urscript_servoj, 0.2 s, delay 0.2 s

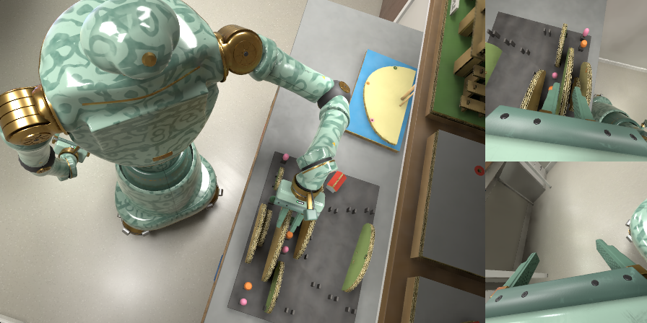R joints -2 20 -95 27 -85 51 25, -215 -259 490, -81 25 -53, 53 71 -47, 110. L joints 50 53 -33 124 101 -104 42, 482 216 987, 37 -35 -86, -68 -73 0, 26. Torso joints 302. Base. Camera 558 -64 1945, -27 24 -93, 42 90 11
servoj([-0.0340, 0.3420, -1.6626, 0.4687, -1.4774, 0.8847, 0.4292]) # right
rq_move(0) # right
servoj([0.8712, 0.9276, -0.5786, 2.1646, 1.7655, -1.8073, 0.7286]) # left
rq_move(195) # left
set_torso([0.302])
set_base([0.000, 0.000, 0.0000])

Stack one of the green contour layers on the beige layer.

servoj([0.8410, 0.9238, -0.5775, 2.1608, 1.7288, -1.7841, 0.7099]) # left
rq_move(202) # left
set_base([0.000, 0.000, -0.0003])
